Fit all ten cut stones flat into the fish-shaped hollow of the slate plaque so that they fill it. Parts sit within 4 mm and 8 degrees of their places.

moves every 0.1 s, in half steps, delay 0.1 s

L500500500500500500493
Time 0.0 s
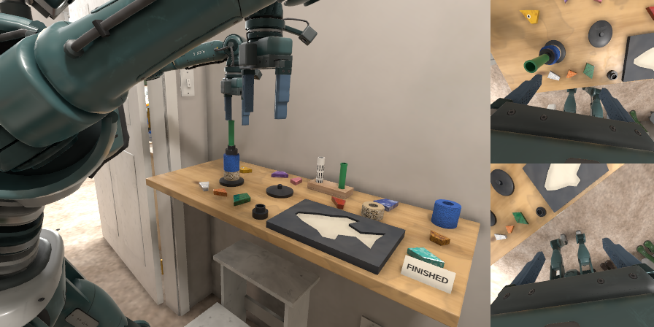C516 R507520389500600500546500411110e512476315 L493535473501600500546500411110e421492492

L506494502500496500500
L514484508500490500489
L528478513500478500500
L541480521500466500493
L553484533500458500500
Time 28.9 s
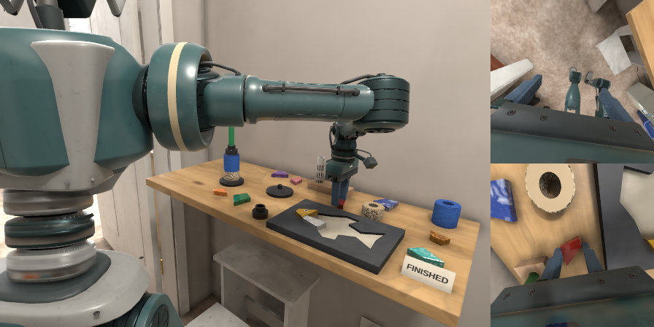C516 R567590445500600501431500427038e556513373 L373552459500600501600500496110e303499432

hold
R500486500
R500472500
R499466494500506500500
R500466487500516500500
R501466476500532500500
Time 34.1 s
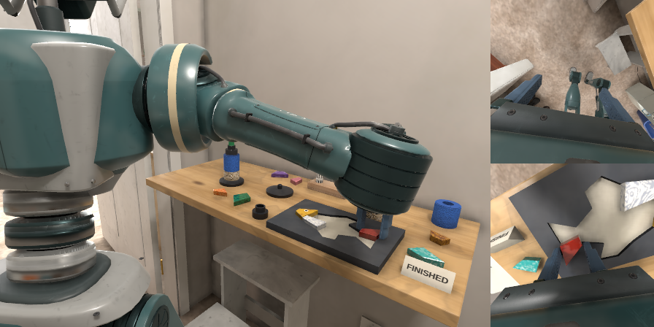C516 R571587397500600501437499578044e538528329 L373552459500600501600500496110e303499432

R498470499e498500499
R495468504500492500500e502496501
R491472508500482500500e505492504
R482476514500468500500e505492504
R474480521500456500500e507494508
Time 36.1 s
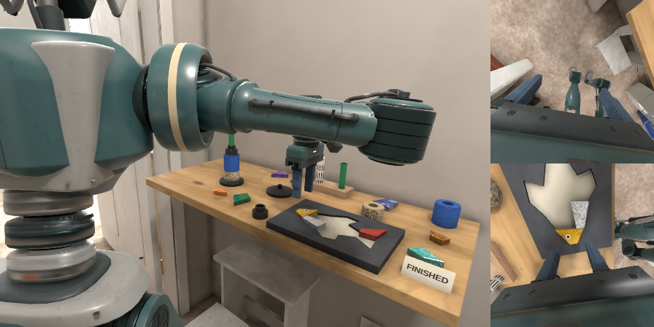C516 R533574424499600499445499417050e552519352 L373552459500600500600500496110e303499432

R456502535500438500500
R456502535500438500500
R455502533500438503500
R453502535500438503500
R456502535502438501500
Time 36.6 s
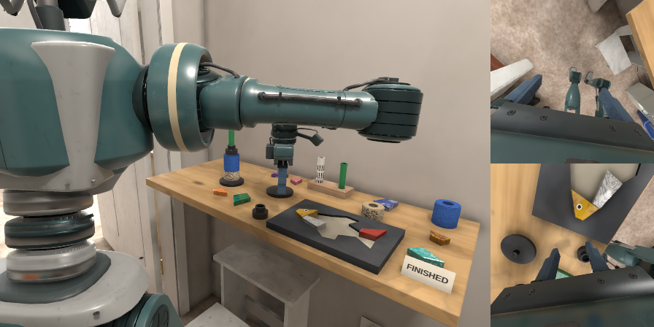C516 R520575433499600499500499400050e555514367 L373552459500600501600500496110e303499432

R456502535500436500500
R456502535500438500500
R455502536502438501500
R455504533502436501500
R455504533500436500500e492482567
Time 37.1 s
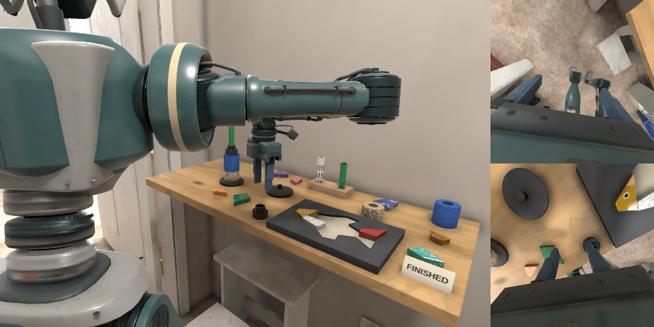C516 R508575442499600499556500417050e556510384 L373552459500600501600500496110e303499432

R453504535500436500503e490480570
R455504536502438501500e486484565
R455506533500438503500
R456506535500438500500
R456506535500436500500
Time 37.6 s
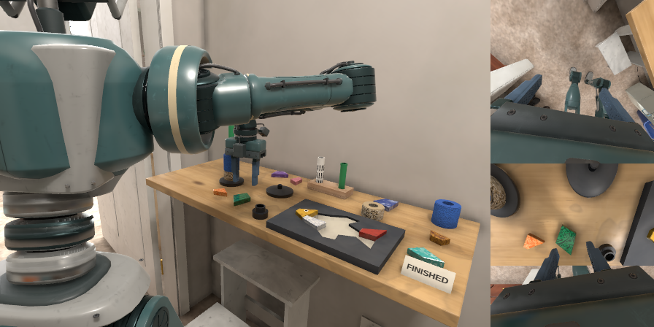C516 R496577451500600499593500463053e551506402 L373552459500600501600500496110e303499432

R455508533500436500500
R455508533502438501500
R453508535502442501500
R455508533502450501500
R462512527500464500500e473494545
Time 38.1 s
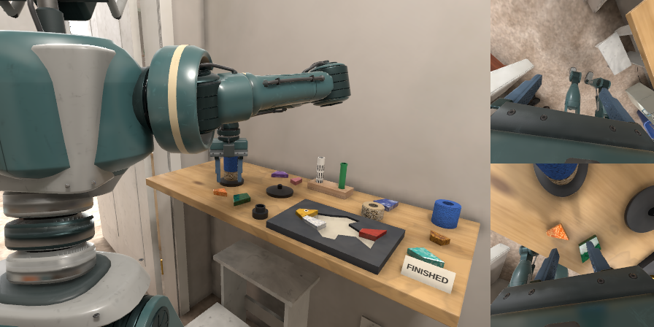C516 R483579460500600500599501517053e544506418 L373552459500600501600500496110e303499432

R471512521500478500500
R482510514500488500500
R488508509
R492504507
R496504505
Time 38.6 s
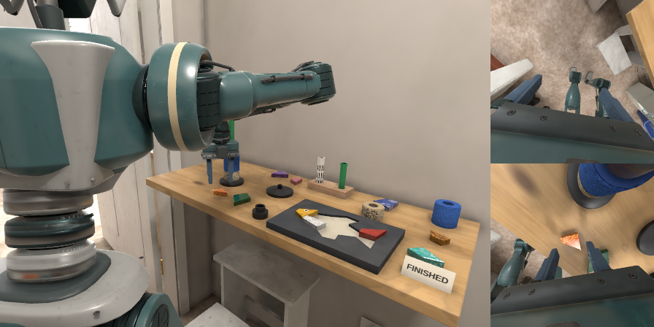C516 R478582463500600499596501528053e539505424 L373552459500600500600500496110e303499432

R499502502
hold
hold
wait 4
R500516500
R500530500
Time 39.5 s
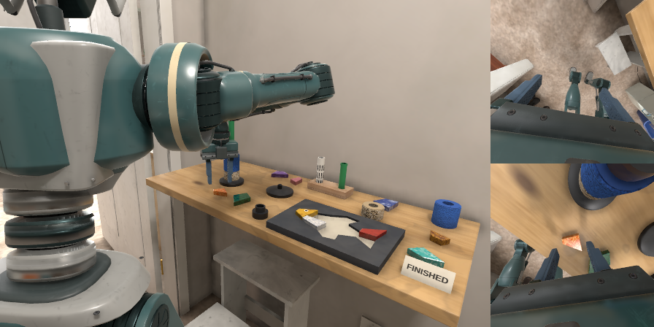C516 R478583463500600500596501528053e539506425 L373552459500600501600500496110e303499432

R498536499
R497530500
R500520500
R500512500502500501477
hold
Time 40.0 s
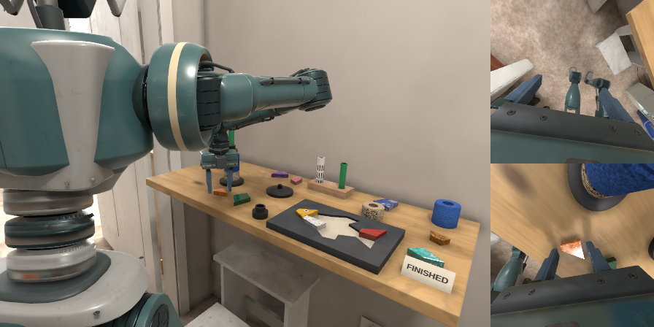C516 R478590463499600500596501528053e538509426 L373552459500600501600500496110e303499432

R500500500500498500500
hold
hold
hold
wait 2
R500486500
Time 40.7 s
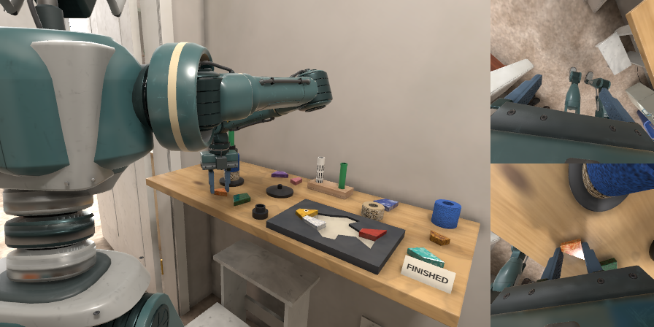C516 R478590463499600500596501529037e538509426 L373552459500600501600500496110e303499432

R501472498500502500500
R508462493500504500500
R516458485500508500500
R532458471500514500500
R548460456500520500500
